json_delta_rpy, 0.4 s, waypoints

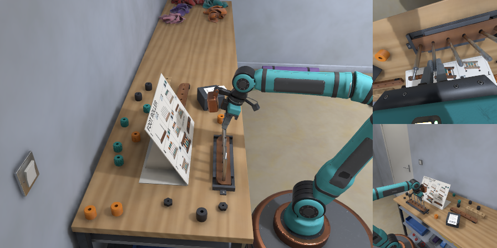R 459 59 985, 25 8 -96, -31 95 0, 9. Base. Camera 164 1198 1824, 31 -75 -58, -92 -38 0

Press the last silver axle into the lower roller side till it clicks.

{"arm": {"position": {"x": 0.9, "y": 0.1, "z": 3.9}, "rotation": {"roll": -0.2, "pitch": 0.5, "yaw": 0.0}, "grip": 0.00}}
